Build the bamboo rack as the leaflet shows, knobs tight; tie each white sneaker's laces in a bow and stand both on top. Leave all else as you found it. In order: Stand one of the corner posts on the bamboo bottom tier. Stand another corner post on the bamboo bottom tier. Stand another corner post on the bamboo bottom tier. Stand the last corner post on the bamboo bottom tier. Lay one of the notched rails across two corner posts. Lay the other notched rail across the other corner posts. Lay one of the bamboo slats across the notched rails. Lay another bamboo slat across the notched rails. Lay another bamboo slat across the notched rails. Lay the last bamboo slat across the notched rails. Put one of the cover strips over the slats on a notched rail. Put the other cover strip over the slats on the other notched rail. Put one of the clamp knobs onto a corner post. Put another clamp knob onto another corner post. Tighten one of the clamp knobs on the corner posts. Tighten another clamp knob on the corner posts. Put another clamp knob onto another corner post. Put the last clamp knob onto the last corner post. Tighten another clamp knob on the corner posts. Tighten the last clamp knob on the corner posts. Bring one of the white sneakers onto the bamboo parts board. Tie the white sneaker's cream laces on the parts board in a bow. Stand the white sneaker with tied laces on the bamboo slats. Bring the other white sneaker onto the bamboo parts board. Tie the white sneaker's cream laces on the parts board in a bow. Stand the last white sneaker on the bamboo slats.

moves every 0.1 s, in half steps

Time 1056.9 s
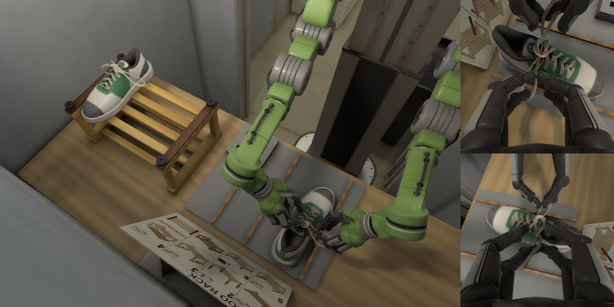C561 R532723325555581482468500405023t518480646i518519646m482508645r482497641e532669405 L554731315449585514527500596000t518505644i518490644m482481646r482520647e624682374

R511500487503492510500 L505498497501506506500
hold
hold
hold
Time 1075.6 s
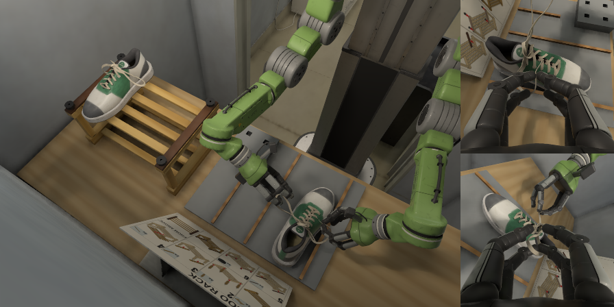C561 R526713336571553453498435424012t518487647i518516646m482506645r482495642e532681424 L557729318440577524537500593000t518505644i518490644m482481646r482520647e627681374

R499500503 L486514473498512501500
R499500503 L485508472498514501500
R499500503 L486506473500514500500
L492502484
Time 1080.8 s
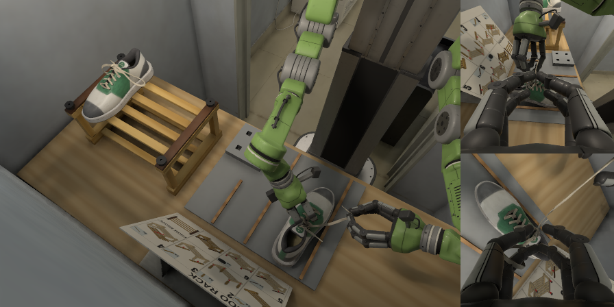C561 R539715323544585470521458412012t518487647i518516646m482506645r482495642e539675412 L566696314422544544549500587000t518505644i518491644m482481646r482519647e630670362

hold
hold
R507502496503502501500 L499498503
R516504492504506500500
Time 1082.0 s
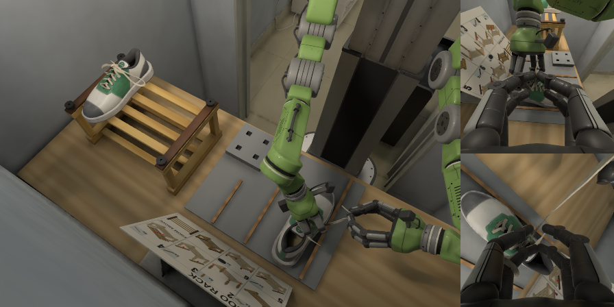C561 R546721317542587472512465407012t518487647i518516646m482506645r482495642e542676408 L565696314422544544550500587000t518505644i518491644m482481646r482519647e630670362

R508508498
R503502501
hold
hold
R501500502
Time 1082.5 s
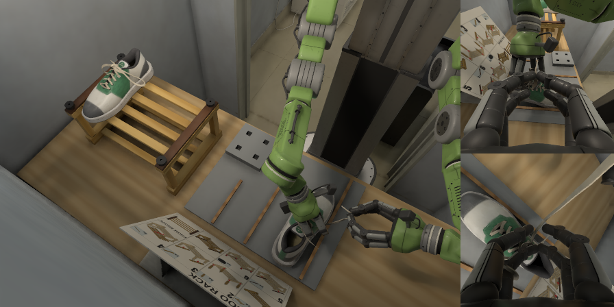C561 R547722317542587472512465407012t518487647i518516646m482506645r482495642e542676408 L565696314422544544550500587000t518505644i518491644m482481646r482519647e630670362

R501502502
hold
hold
hold
Rt500517493i500483493
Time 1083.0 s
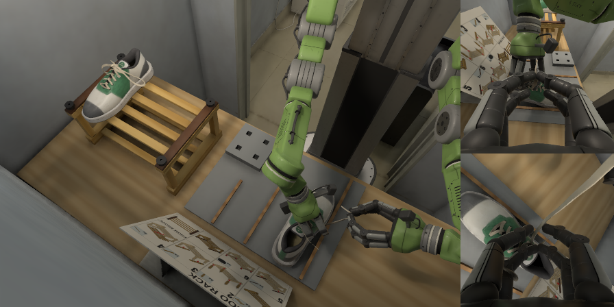C561 R547722317542587472512464407012t518487647i518516646m482506645r482495642e542676408 L565696314422544544550500587000t518505644i518491644m482481646r482519647e630670362

hold
Ri500484492
Ri500486493
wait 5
R496494505499500498500 L497514499497500495500
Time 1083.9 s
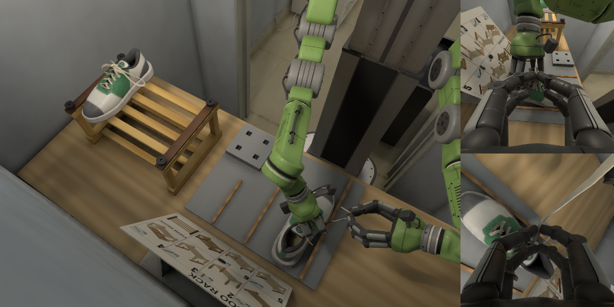C561 R547722317541587472512464407000t518496644i518510644m482506645r482495642e542676408 L565696314422544544550500587000t518505644i518491644m482481646r482519647e630670362

R491488505498500496500 L495530494494502489500
R489486506497500495500 L491536491491504487500
R489486506497500495500 L490536489491504487500
R488488508497500495500 L491536491491502487500
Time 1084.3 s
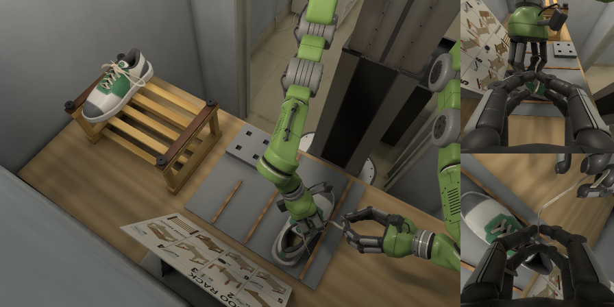C561 R545720317544585471510463408000t518496644i518510644m482506645r482495642e541676409 L564704312427552544552500586000t518505644i518491644m482481646r482519647e628672360

R488488508495500496500 L490536494493502486500
R488490506495500494500 L489536497494502488500
R486490507496500493500 L487536497493502490500
R484492508496500493500 L486536498493502490500
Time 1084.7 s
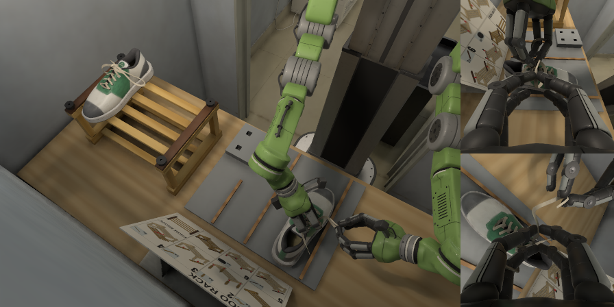C561 R542718318547582468509460409000t518496644i518510644m482506645r482495642e540676410 L562712311433560543553500585000t518505644i518491644m482481646r482519647e626674358

R485492506496500493500 L486536498493502490500
R485494506496500493500 L486536498494500492500
R486494507495500496500 L487538500494500492500
R484496508495500496500 L487536500494502492500
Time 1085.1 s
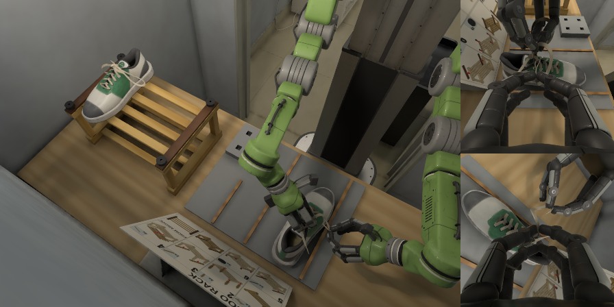C561 R539717319551579466507456410000t518496644i518510644m482506645r482495642e538676412 L559721310437566541554500584000t518505644i518491644m482481646r482519647e624677358

R486496507496500493500 L487532500495502494500
R491498505 L491520500495500496500
hold
R499498503
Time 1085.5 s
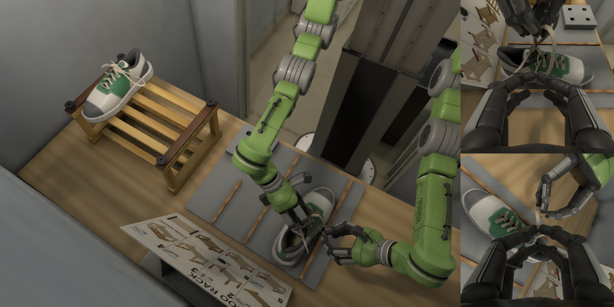C561 R537716320554577464505455411000t518496644i518510644m482506645r482495642e536676412 L557725309440569540555500583000t518505644i518491644m482481646r482519647e622678357

L502498504500500500500
R502498504498500501500 L499498503
R504500507498498501500 L496500500499504498500
R505500509497496499500 L491504496498506496500
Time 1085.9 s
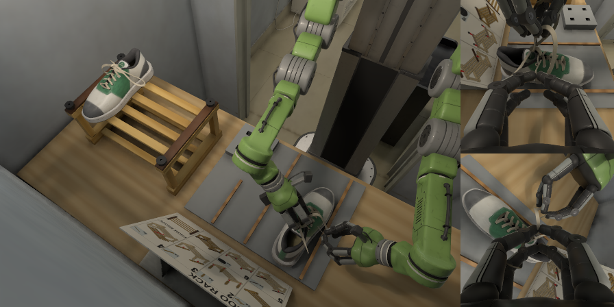C561 R538716320553577464506454411000t518496644i518510644m482506645r482495642e537677412 L556725309440570540556500583000t518505644i518491644m482481646r482519647e622678356

R506500511496496500500 L488506495498508496500
R506500511496496500500 L487506496496508497500
R506500512496496500500 L488506495496506497500
R506498512 L489506497496506497500
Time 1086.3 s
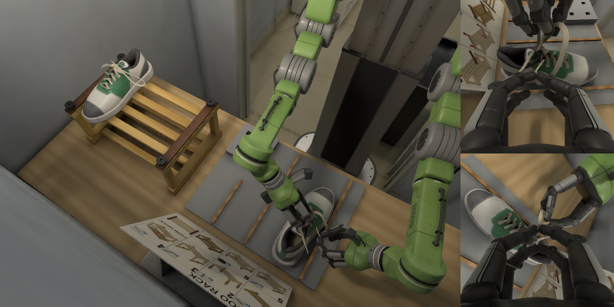C561 R539717322554576463509452413000t518496644i518510644m482506645r482495642e538678415 L554727308444572542560500580000t518505644i518491644m482481646r482519647e619676353

R507500510497496499500 L489506497498508496500
R507500510496496500500 L489506497498508496500
R506500511496496500500 L490506494496506497500
R506500511497496499500 L491506496496506497500
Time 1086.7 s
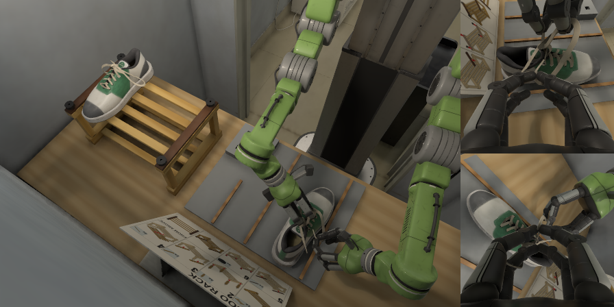C561 R540717324555575463511449414000t518496644i518510644m482506645r482495642e538679417 L552729306448573544565500576000t518505644i518491644m482481646r482519647e616675349

L493500499
hold
L501498502
hold
hold
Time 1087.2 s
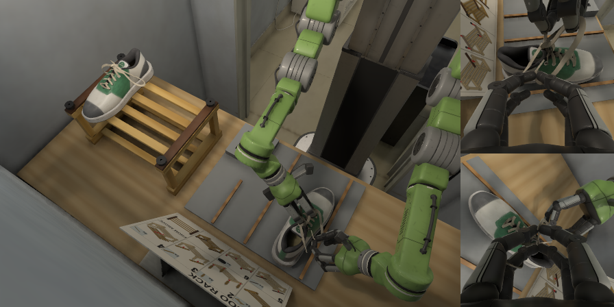C561 R541717324556574463512449415000t518496644i518510644m482506645r482495642e539679417 L551729306450574544566500575000t518505644i518491644m482481646r482519647e615675348

L499500507500496500500
R501498502498500501500 L499502512500490500500
L498504514500488500500
L498502514500488500500
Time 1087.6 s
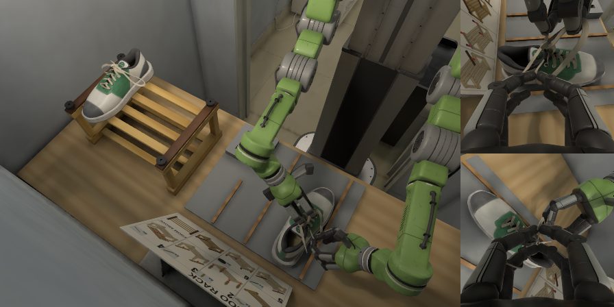C561 R541717324556574463512448415000t518496644i518510644m482506645r482495642e539679417 L550730307447574541562500579000t518505644i518491644m482481646r482519647e616677352

L498500514500488500500
L500500513500490500500
R499500503 L497502513500492500500
L495500512
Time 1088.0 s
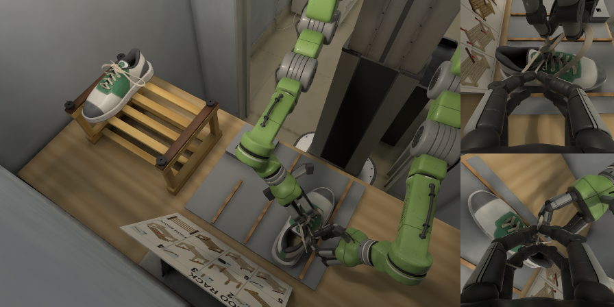C561 R541717324556574463512448415000t518496644i518510644m482506645r482495642e539679417 L550731310445574537556500583000t518505644i518491644m482481646r482519647e618679356

L495498512501498502500
L495498512499498503500
L495500512500498500500
L495498512500498500500
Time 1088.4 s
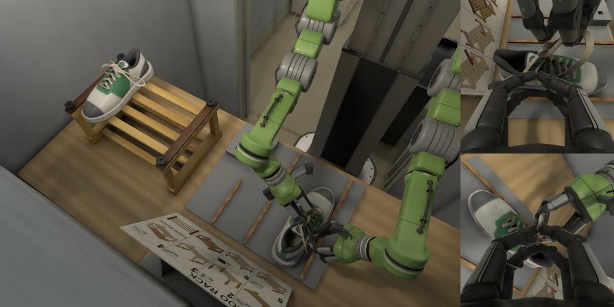C561 R540717324556574463512448415000t518496644i518510644m482506645r482495642e539679417 L549731312444574536554500584000t518505644i518491644m482481646r482519647e618680358

L496498509
L498498505
hold
hold
L500498504
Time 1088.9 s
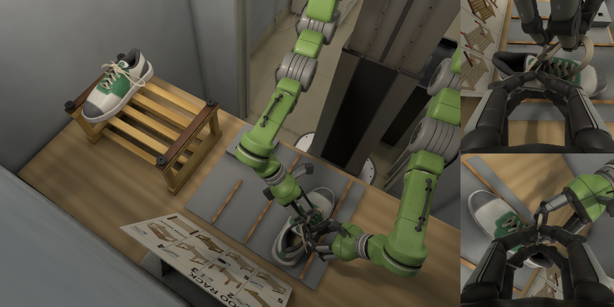C561 R540717324556574463512448415000t518496644i518510644m482506645r482495642e539679417 L548731313443574536554500584000t518505644i518491644m482481646r482519647e618680359

L499498507
L497496508
L496496509
L496496509
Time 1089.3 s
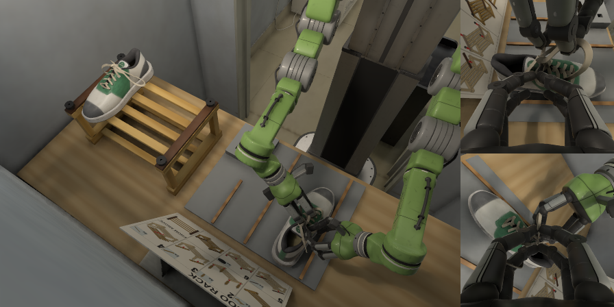C561 R540717324556574463512448415000t518496644i518510644m482506645r482495642e539679417 L547730314443574536554500584000t518505644i518491644m482481646r482519647e618680360

L497498508
hold
hold
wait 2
L499498503500504500500
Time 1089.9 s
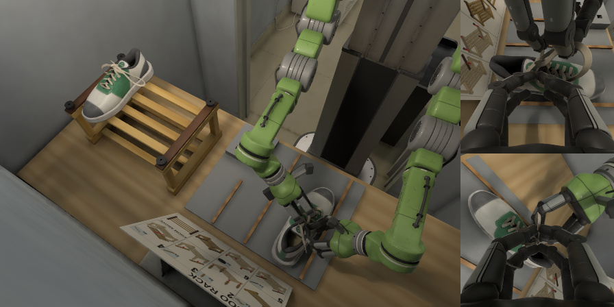C561 R540717324556574463512448415000t518496644i518510644m482506645r482495642e539679417 L547730314443574536554500584000t518505644i518491644m482481646r482519647e618680361

L496496502501510502500
L496498502502512504500
L496500502502512504500
L496498502501512502500
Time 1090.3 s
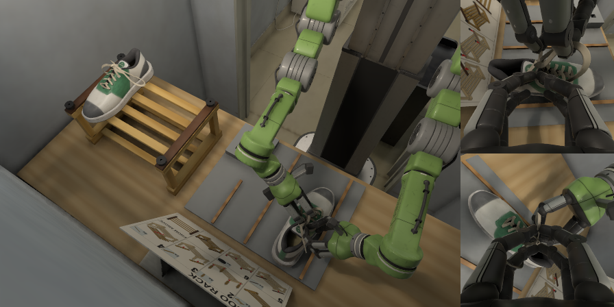C561 R540717324556574463512448415000t518496644i518510644m482506645r482495642e539679417 L546730315445573541560500580000t518505644i518491644m482481646r482519647e616679357

L496498502503512501500
L496498502501512502500
L496498502501512502500
L495498503502512504500
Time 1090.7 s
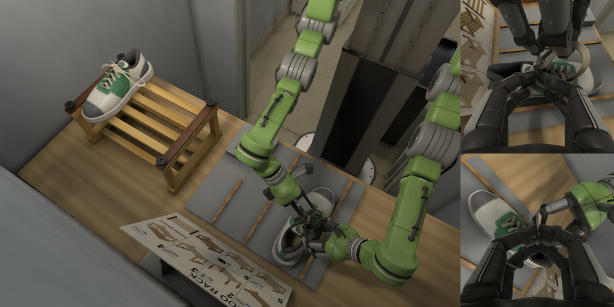C561 R540717324556574463512448415000t518496644i518510644m482506645r482495642e539679417 L545730315448571547567500574000t518505644i518491644m482481646r482519647e614677353

L495498503502512504500
L495498503501512502500m500499501
L495498503501510502500m500498502
L497498504501506502500m500497502
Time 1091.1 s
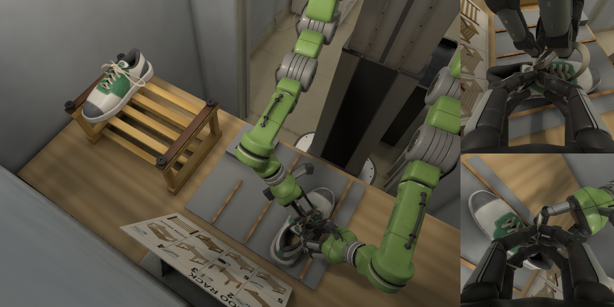C561 R541717324556574463512448415000t518496644i518510644m482506645r482495642e539679417 L544730315451570552573500568000t518505644i518491644m482482646r482519647e612675350

Lm500496502
Lm500495501
hold
Rt500490503i500508503 Lm500496499
Rt500487503
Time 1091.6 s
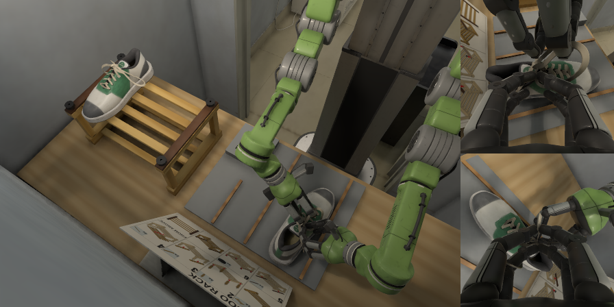C561 R541717324556574463512448415000t518494644i518510644m482506645r482495642e539679417 L544730315451569553574501568000t518505644i518491644m482479647r482519647e611674349

Lm500499498
Ri500504501 Lm500502499
Rt500498500 Lm500503500
hold
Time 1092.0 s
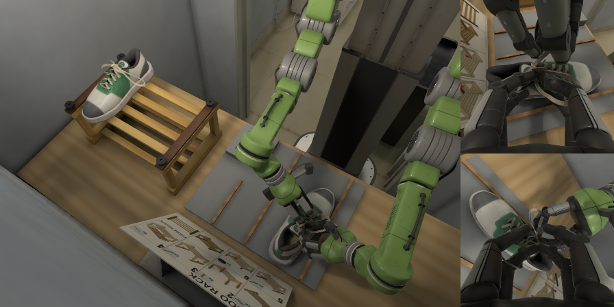C561 R540717324556574463512448415019t518483647i518517647m482506645r482495642e539679417 L544730315451569553574501568000t518505644i518491644m482479646r482519647e611674349

hold
hold
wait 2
R498502505504512495500
R497504508508522489500
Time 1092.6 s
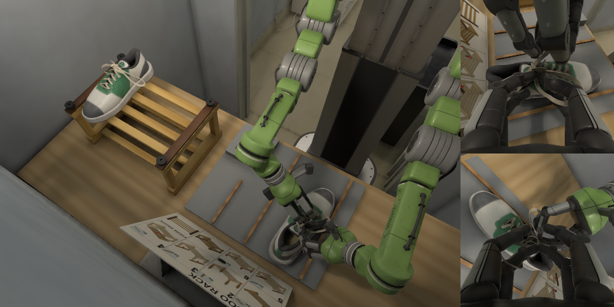C561 R540717324555574462509449414019t518482647i518518647m482506645r482495642e539680418 L544730315451569553574501568000t518505644i518491644m482481646r482519647e611674349

R497504511509526486500
R495502512509526486500
R494504510509528486500
R494504510509528486500
